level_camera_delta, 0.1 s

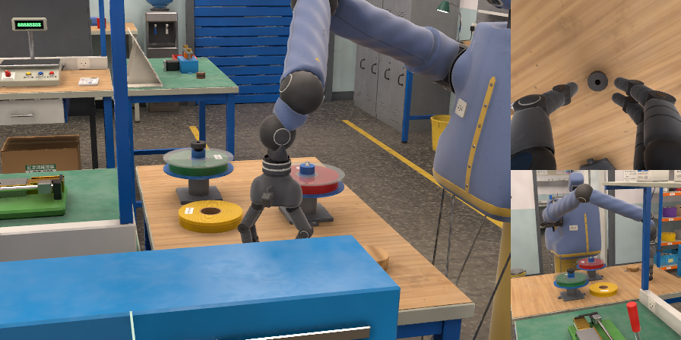R 50 615 1383, 0 100 0, -94 0 34, 61, tips 0 -43 177, 15 41 178, -15 41 178. Camera 676, 0 30 95, 100 -1 0

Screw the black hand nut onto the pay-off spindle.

R500505499500500500496t500503500i500497500m500497500
